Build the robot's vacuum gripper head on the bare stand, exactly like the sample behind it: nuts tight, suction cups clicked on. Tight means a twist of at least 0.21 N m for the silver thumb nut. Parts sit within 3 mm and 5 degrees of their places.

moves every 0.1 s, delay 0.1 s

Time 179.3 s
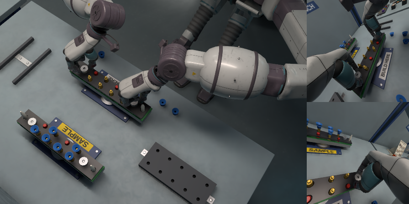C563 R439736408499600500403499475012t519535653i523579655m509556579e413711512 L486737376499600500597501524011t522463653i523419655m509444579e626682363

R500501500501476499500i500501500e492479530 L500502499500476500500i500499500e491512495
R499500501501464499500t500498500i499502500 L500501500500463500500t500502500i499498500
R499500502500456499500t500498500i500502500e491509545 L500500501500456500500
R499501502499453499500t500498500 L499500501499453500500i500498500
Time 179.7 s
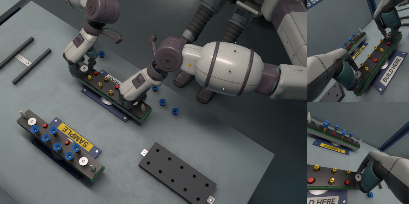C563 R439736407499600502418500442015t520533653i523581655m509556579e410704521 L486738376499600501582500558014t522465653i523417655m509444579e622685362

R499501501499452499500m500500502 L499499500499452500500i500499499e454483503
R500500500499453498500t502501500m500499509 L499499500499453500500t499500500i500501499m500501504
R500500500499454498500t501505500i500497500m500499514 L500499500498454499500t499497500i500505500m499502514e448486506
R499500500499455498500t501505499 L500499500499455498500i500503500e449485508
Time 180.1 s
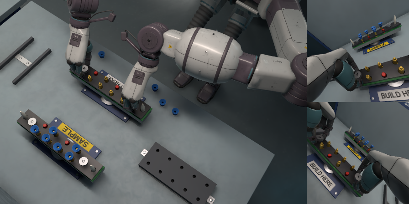C563 R439736408498600501472501404016t521533653i523582655m509555584e408709536 L486738376498600502528499596014t522465653i523417654m509445581e607679363

R498500500499464498500t501513497i501488497m500500503 L499499500499464498500t500497500i500503500e459480510
R499500500499480498500t502521493i503480493m500500496 L499499500499480499500t501492498i501507498m500499502e476481509
R501500500499501499500i504479493m500500496 L501499500498501499500t503482495i503517495m500500497
R501500500499522500500t501519494m500500496 L501498499499521499500t503477492i504523492m501500496e519494499
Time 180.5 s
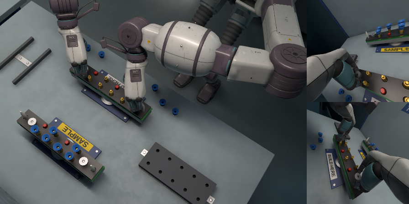C563 R439737408499600500513500401008t522538652i523579654m509554589e408712539 L486738376499600501488499599010t521462653i523419654m508446592e592673366

R501500500500536500500t502521493i504478492m500500496e500498496 L501499499500536499500m500500496e536508493
R501499500500543500500 L501499499500543500500m500500496
R501500499500546500500t503520494i502479493m500500496 L501500499500546500500i503521493m500500496
R501499499500548501500m500500496 L501499499500548500500t503479493m500500496e549519495
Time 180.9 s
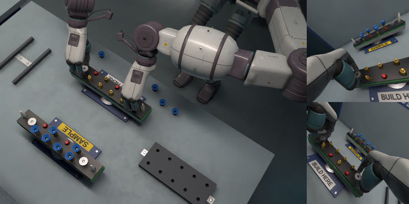C563 R439737408501600500462500408008t520538652i525578654m509554584e408711537 L486738376501600500539499592008t521461652i524421654m509446587e604676364

R501499499500549501500 L501500499501549501500m500500496e548519497
R500499499501546502500t504519494i503481494m500500497 L501500499501546501500
R500499499501542502500t504518494i503482494m500501497e509490455 L501500499501542501500i503520494m500500496
R500499499501535502500t504517495i503483495e508478465 L500500499502535501500m500499497
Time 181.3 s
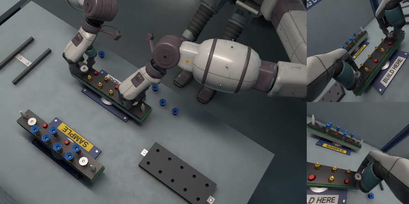C563 R439737408501600499413501451008t521538652i523578654m509555580e410709523 L486738376501600499588500548008t521461652i523421654m509446582e621683363

R500499499501521501500i503484495e505477480 L500500499502521501500t502480494
R500499499501509501500t502511497i501490497e503480491 L500500500501508501500t502488497i502512497
Rt501502500i500498500m500500501 L500501500501503500500t500498499i500502499m500501501
R499499499501501500500t500499500i499500500e501488499 Lt500501500i500499500
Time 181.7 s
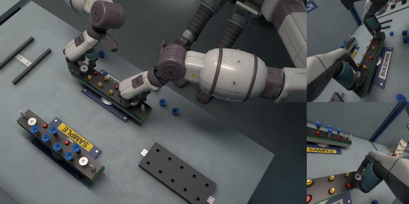C563 R439737408500600499403500476009t520537652i523578654m509556578e412702515 L486738376499600500597501524009t521462653i523420654m509445580e625686363

R499499499501501500500i500501500e501493498 L501501500501501500500
R500500500501495500500t501500500e499497504 L500500500500495500500m500500501
R500501500500480500500t501500500i500501500 L500500500500479500500t500501500i500500499e493500499
R499500501500466500500 L500500500500466500500
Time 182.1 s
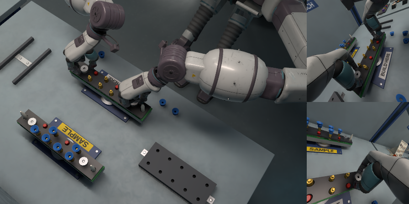C563 R439737408500600501404500471012t520535653i523580654m509556579e412699515 L486738376500600501596500528011t521463653i523418654m509446581e626686363

R499499501499458500500 L499499501499458501500e477488500
R500501501499455499500 L499499501499455500500i500501500
R500501501499454499500t500501499 L499499501499454500500i499497501m500500512e460481502
R499501500499454499500i500499499e496510536 L499499501499454500500t501497500i500501501m500500510
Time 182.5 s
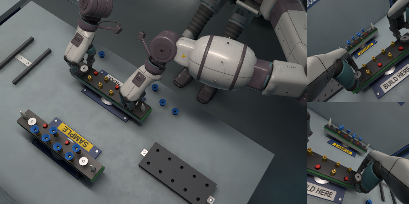C563 R439736408499600501437500422014t521534653i523581655m509556579e409701529 L486738376499600502563499578012t521464653i523418654m509446581e617683362

R499500500499454498500t501502500i500501500m500499514 L499498500498454499500t501491498i501507499m500499505
R500500500499456498500t500502501 L499498500499456499500t502481495i503518495m500500497e449487507
R499500500499461498500i499503501 L499500501499461499500t503474492i504524492e454482510
R499500500499475498500t500503499i500495499m499501502 L499499500499475498500t504475492m500500496e469479510
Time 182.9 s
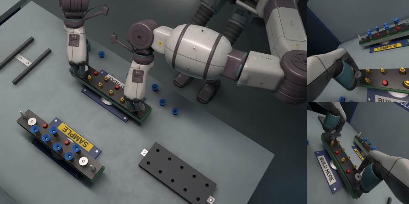C563 R439736408498600501496501400012t521536653i523582655m509554592e408705540 L486738376498600501504499600008t520461652i524420654m509446588e599678364

R500500500499493499500t501514496i502485496m500500497 L499499500499493498500t504475491m500500496e487483507
R501500500500514499500t502523492i504475492m500499496 L500499499499514499500i504523492m500500496
R501500499500531500500t502523492i504475491m500500496 L500499499500531500500t505476492i503522493m500500496
R501499499500541500500t503520494i504478493m500500496 L500499499500541500500m500500496
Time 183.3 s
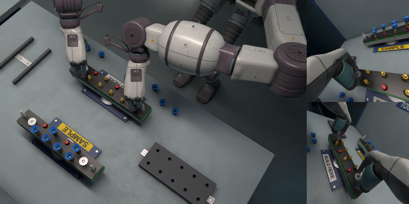C563 R439737408500600500496500400009t521538652i523580654m509554590e408706541 L486738376500600500504500600007t520460652i524420654m509446583e594672366

R501499500500546500500t504523493i504477492m500500496 L500500499500546500500
R501499500500548501500m500500496 L500500499500548500500t504478493i503520494m500499498
R501499499500548501500t504522493i503478493m500500496 L500501499501549500500t503480493i503518494e546521496
R501499498501547501500t503521493i503479493m500500496 L500501499501547501500t503481494i503517495m500498499
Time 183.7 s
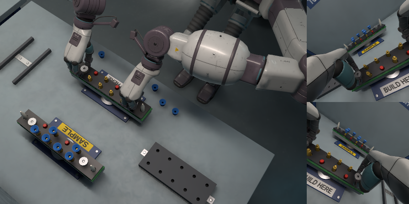C563 R439737408501600500436500423009t521538652i524579654m509554585e408704534 L486738376501600500564499577007t521460652i523420654m509445580e612678363

R501499498501544501500 L499501500501544501500t503482495e531517499
R500499499501539502500t503519494i503481494m500500497e509489458 L499501500501540501500i503517495
R500499499501526502500t504519494i503482494m500501497e507486472 L499501500502526501500
L499501501502511501500
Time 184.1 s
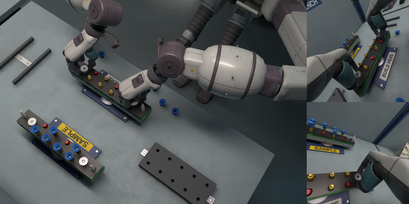C563 R439737408501600499404500471009t520537652i523579654m509554581e411701518 L486738376500600499596500528008t522460653i523420654m509444579e624685363

Rt505519494i503483494 Lt502483494i502516495
Rm500501499 Lt502483495i502515496
Rt504515496i502486496 Lt502487496i502512497
Rt501506499i501495499e501496498 Lt501495499i501505499
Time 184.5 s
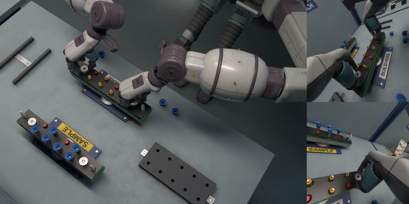C563 R439737408500600500403500476010t521537652i524579654m509556579e412699515 L486738376499600500597500524008t521460653i523420654m509444579e626686363

R499499499500501500500t499500500i500501500m500499501e501491499 L499501501500501500500t501500500i501500500
R499499499500502500500t500499500e501487500 L499501501500502500500t500501500i500499500
R500499499500500500500i500501500e501487501 L499501500500500500500
R500499499500486500500t500500499e497494514 L499501500500486500500t501501500i500499500e496501498
